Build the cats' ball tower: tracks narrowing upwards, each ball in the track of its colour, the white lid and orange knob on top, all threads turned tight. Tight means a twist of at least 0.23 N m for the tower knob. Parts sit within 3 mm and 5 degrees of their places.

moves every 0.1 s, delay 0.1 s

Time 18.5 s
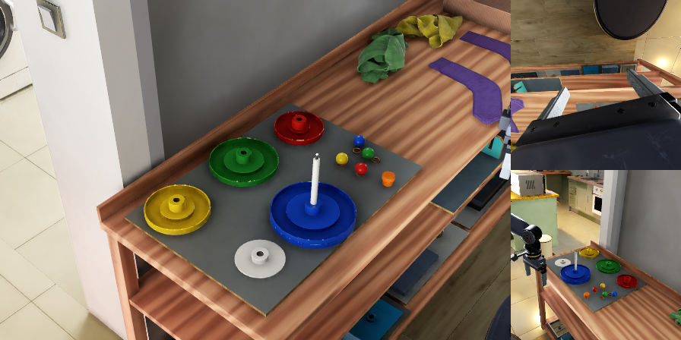C542 R646765549500600499456499410110e647662477

hold
B503497500
B510489500
B520478500
B528468500
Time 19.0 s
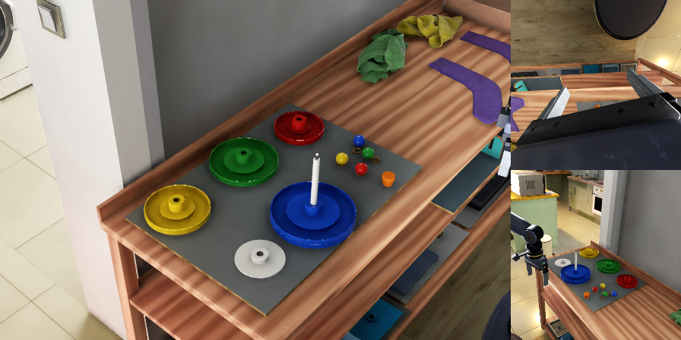C542 R645765552500600499456499410110e646662479

B535461499
B538458499
B539457500
R500500500 B537458500
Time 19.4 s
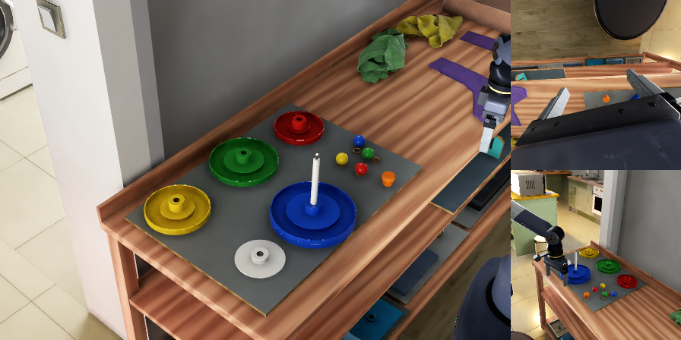C542 R639765575500600499456499410110e641662500

B532464500
B526471500
B517482500
B507492500
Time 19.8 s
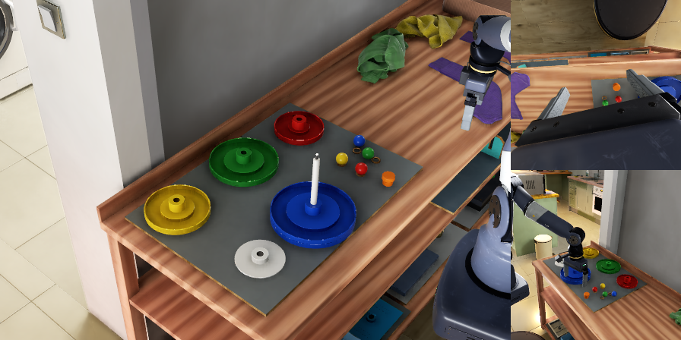C542 R634765595500600499456499410110e635662521

hold
hold
hold
hold
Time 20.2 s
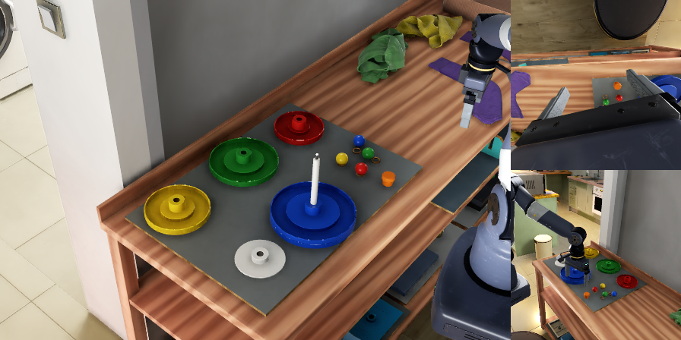C542 R634765595500600499456499410110e634662523

hold
hold
R495503504500502500497
R488507510501506500490
R479514518501510500500
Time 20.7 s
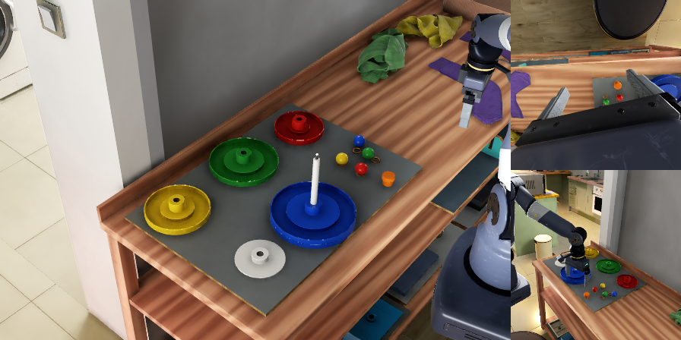C542 R633765596500600499455499411108e634663524

R472519524500514500492
R467522528500516500500
R465522530501517500491
R465523530501517500500
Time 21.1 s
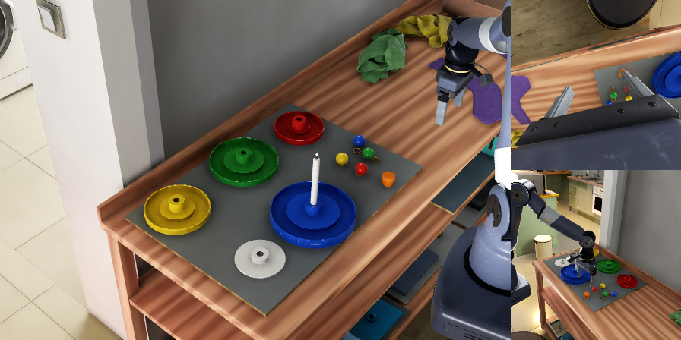C542 R621773606500600499438500421092e630668536

R465523530500517501492
R466523529500517501500
R466522529501517501492
R465523530501517500500
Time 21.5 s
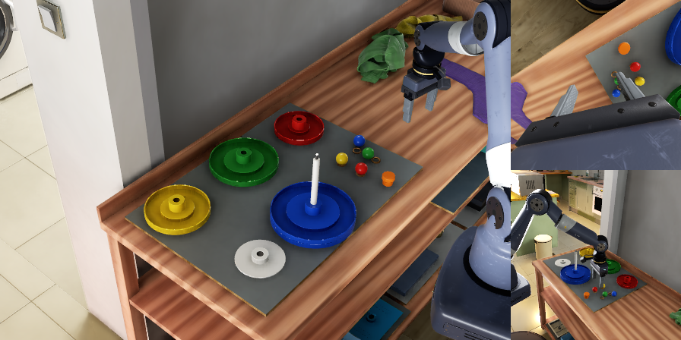C542 R606784619500600499420500440075e622678550

R466523529501517500492
R466524529501517501500
R466524529500517501493
R468524527500517501500
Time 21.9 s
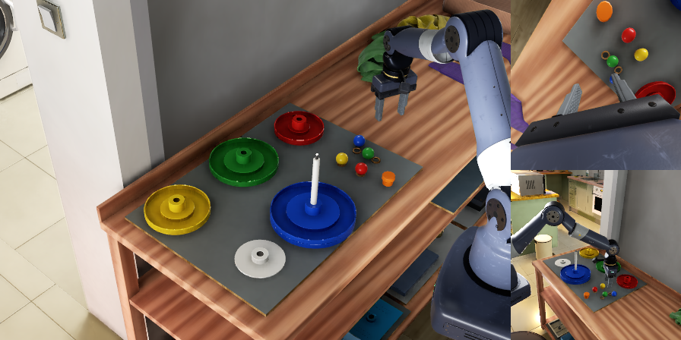C542 R590794632500600500407500463059e613692562

R471524525501516501500
R480519518501512500500
R488513510501508500500
R495506504
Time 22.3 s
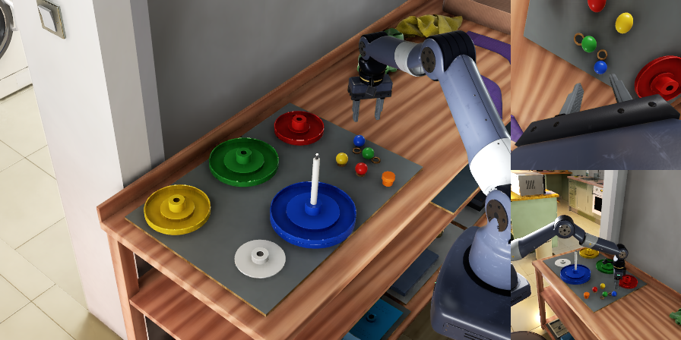C542 R578805642501600499401500485052e605709571

R499503500500501501497
R501501499500500500497
hold
hold
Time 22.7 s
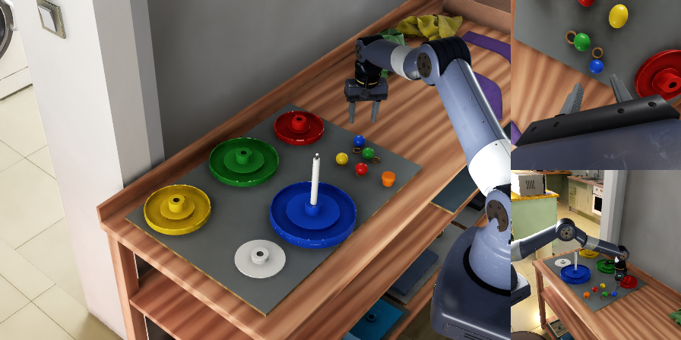C542 R576807643500600500401500489052e604712572

hold
hold
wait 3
R501499498
hold
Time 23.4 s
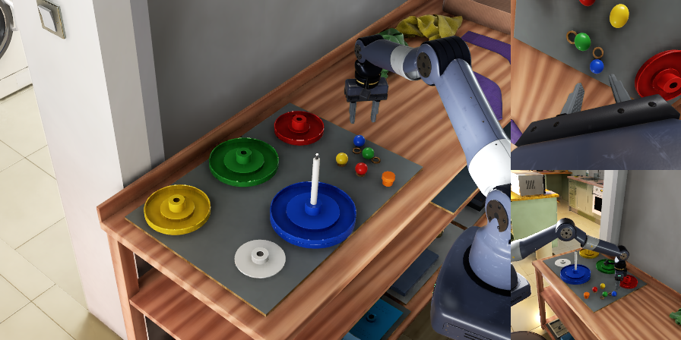C542 R576807643501600500401501489049e604712572

hold
hold
R500503498
R500509496
R499517494
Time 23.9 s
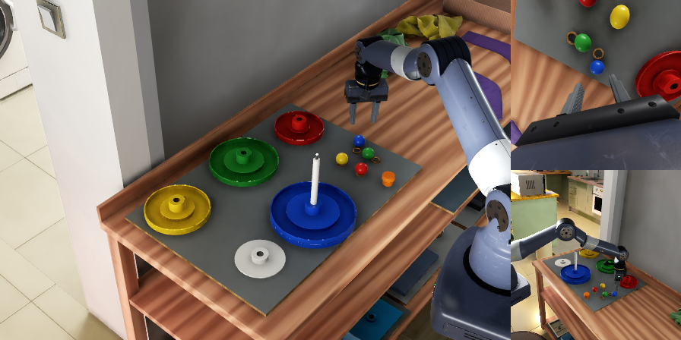C542 R576808642501600500401501489049e604712572

R498521494
R498523495
R499523496
R500519497
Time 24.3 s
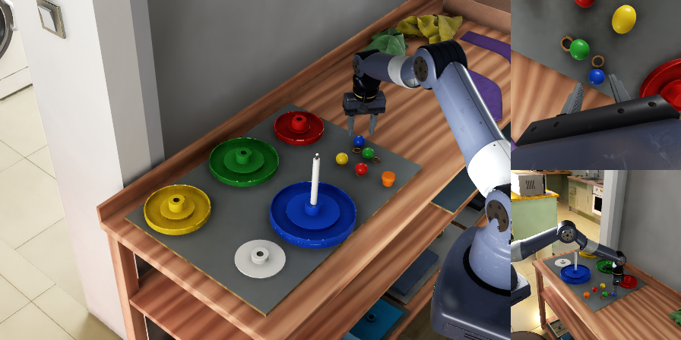C542 R576818640501600500401501489049e603715573

R500513498
R500507499
R500503499
R501500500
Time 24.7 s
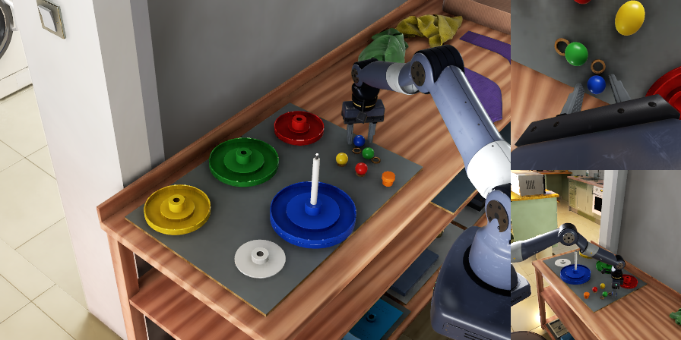C542 R575824640501600500401501489049e602719574

R501500499500500501482
hold
hold
hold
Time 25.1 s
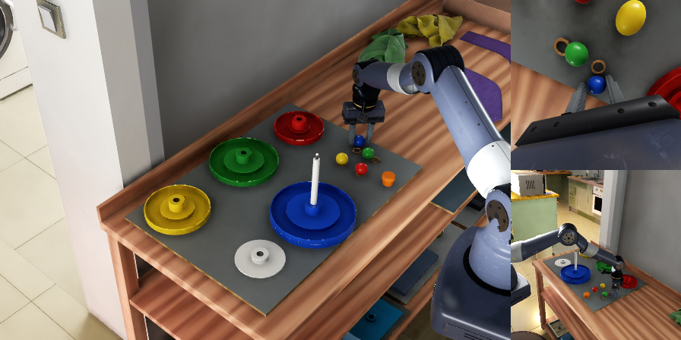C542 R576824640500600500401500489034e603719574

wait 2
R500492499499502500500
R499484496498505500500
R496475488495508500500
R491471479492512500500
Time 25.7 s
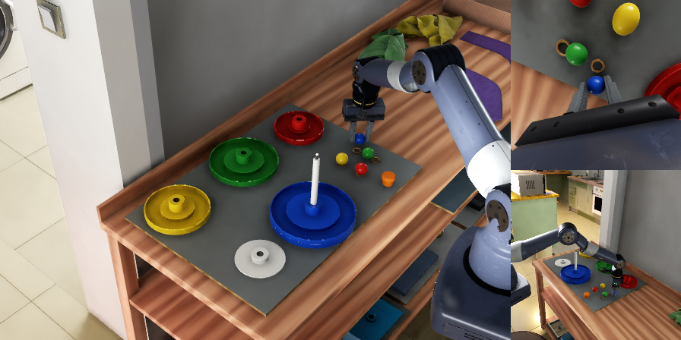C542 R575821639500600498400500492033e603717573

R487473469492514500500
R484480461491514500500
R482487456491514501500
R480493455492513502500
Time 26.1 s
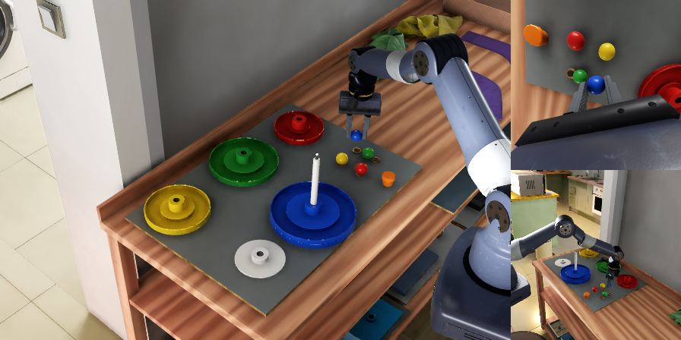C542 R570810627499599486401500512033e601708568

R479496453492513503500
R479498452492513503500
R479500451492512503500
R480502454493512503500
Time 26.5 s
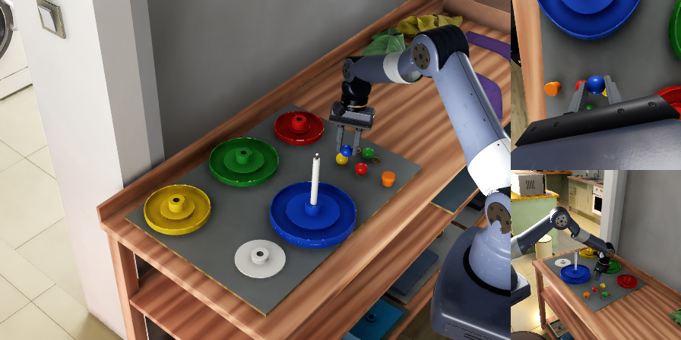C542 R561808606492597475405500532033e598699561

R481504456493513504500
R482507459493512504500
R488509472495509503500
R493509484496507502500
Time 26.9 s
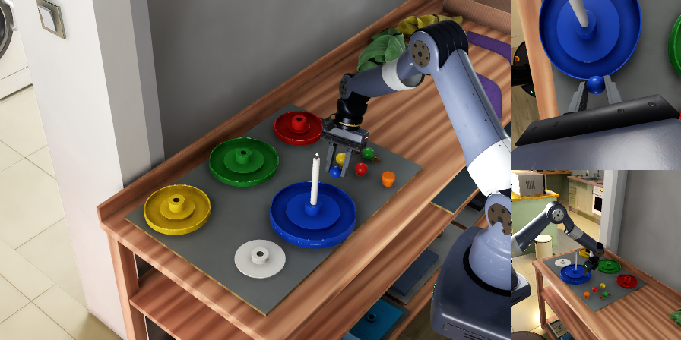C542 R553810587482593468413500549033e595694556

R498506494
R500504498
hold
R501500500500500501500
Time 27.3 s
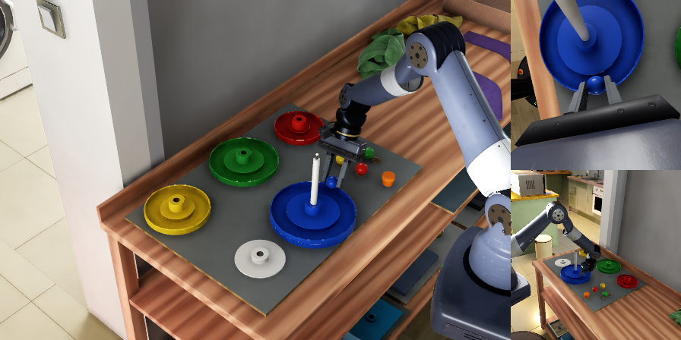C542 R551813583478591466416501554033e594695556

hold
hold
hold
R499505500
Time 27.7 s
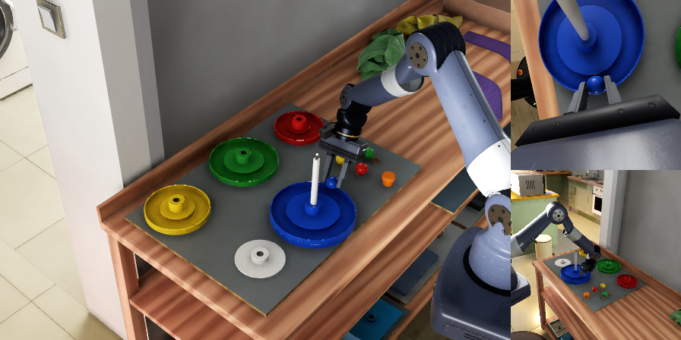C542 R551813583478591466416500555033e595696556

R498511500
R499514500
R500513500
R501508500
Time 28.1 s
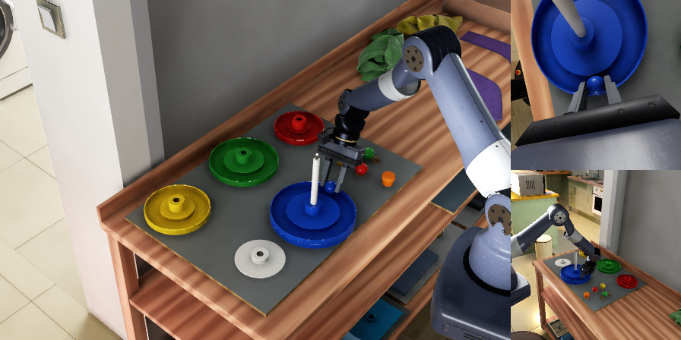C542 R550818583478591466416500554033e593698558

R501504500
hold
hold
R500501500500500500510
hold
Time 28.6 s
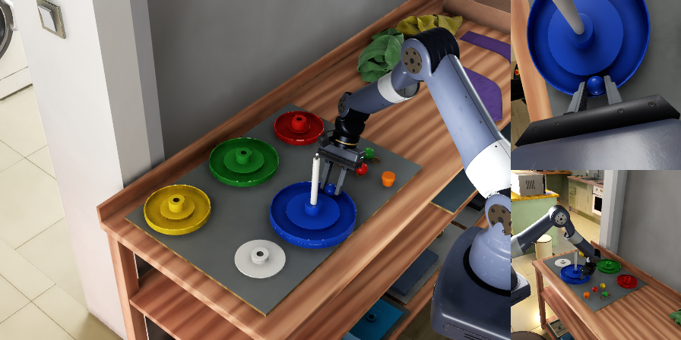C542 R550820583478591466416500554033e593700559

hold
hold
R501499499
hold
hold
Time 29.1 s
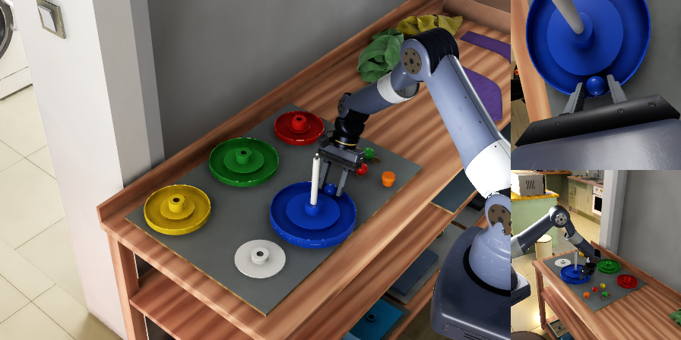C542 R550820583478591466416500554043e593700559

hold
R500492500500502500500
R499482500499505501500
R495472502497510502500
R489464506496514503503
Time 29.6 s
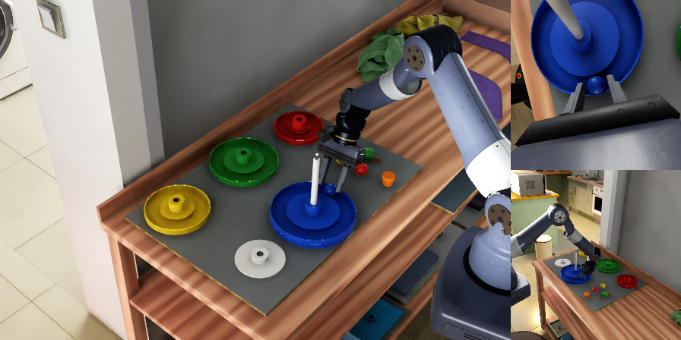C542 R550815583475591466419500559043e594698558

R482466511496516504500
R476473514496517504500
R470481518497516505500
R465487520497516505503
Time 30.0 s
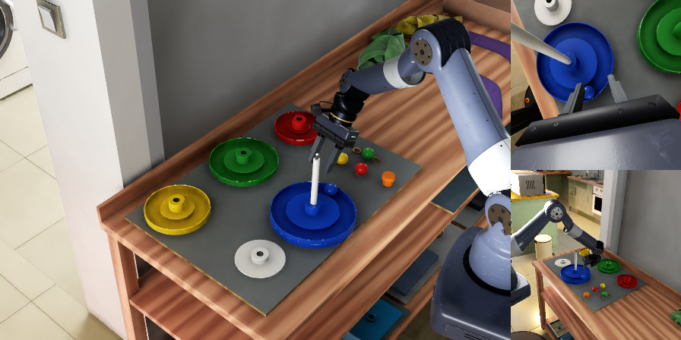C542 R540802589462587468436500577046e596693555

R461495523497517505500
R457500526497517505500
R455504528498516505500
R454507528499515506505
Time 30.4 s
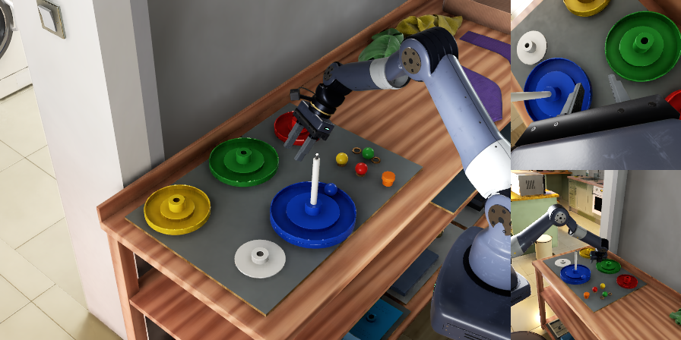C542 R522801599450583475457501590049e592699557

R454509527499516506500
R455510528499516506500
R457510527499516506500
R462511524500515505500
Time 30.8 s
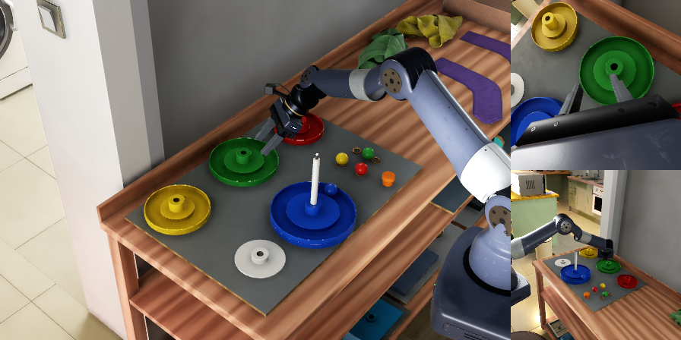C542 R502805611439578486479501598054e584713561

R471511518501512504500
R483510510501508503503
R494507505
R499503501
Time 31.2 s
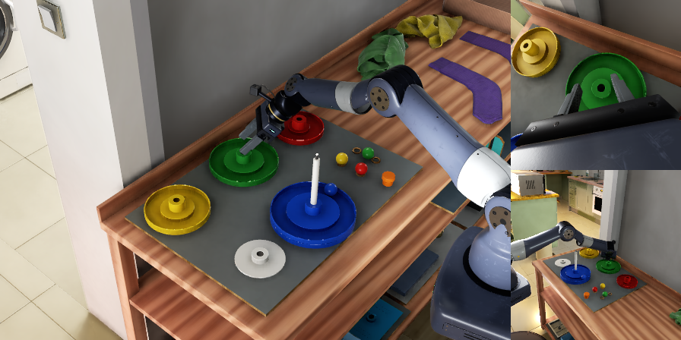C542 R491810617434575496494500600057e579725562

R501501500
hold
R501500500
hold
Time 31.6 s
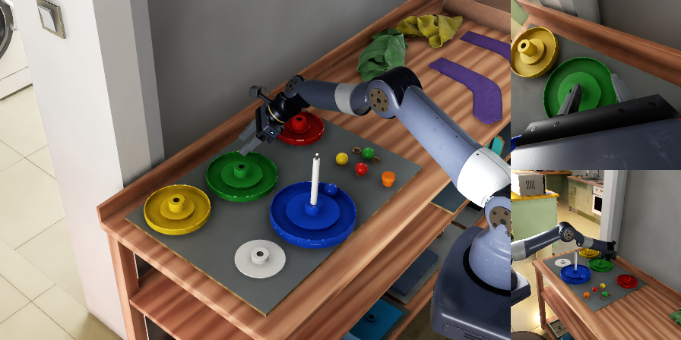C542 R491810618434575496494500600057e578727562

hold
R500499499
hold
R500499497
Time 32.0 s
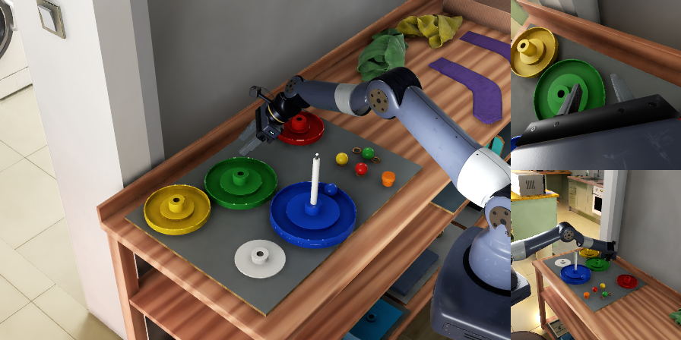C542 R491811618434575496494500600057e578727562

R500497491
R499495483500498501500
R499495471500496500500
R498496467500496500500
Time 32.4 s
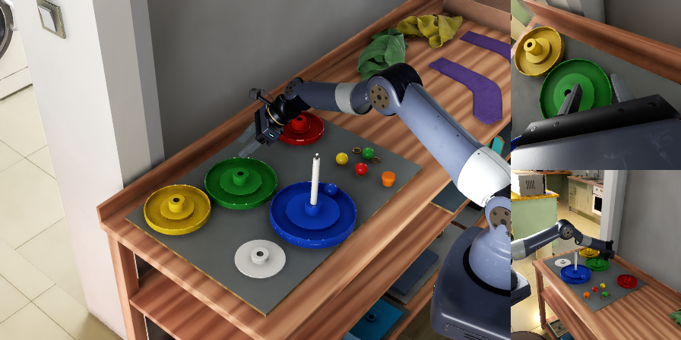C542 R491809612433574495492500600057e578723561

R498500473500496500500
R499504484500497500500
R501505493
R501502498
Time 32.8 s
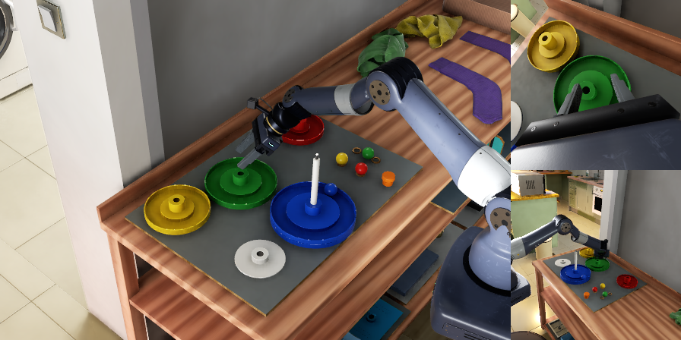C542 R490810603434574492488500599057e577717557

R501501500
hold
hold
hold
R500496492500499500500
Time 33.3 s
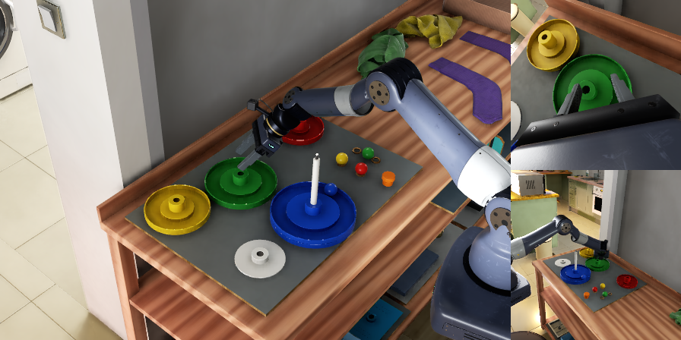C542 R490811603434574492488500599057e576718557

R500493485
R500495484500498500500
R500501486
R500504492500499500500
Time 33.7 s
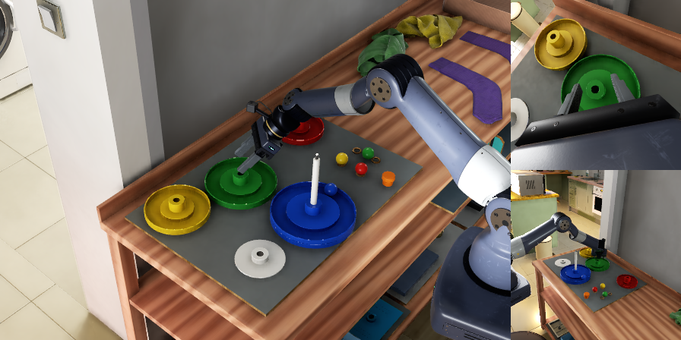C542 R490810597434574490485500599057e576714555

hold
R501501500
hold
hold
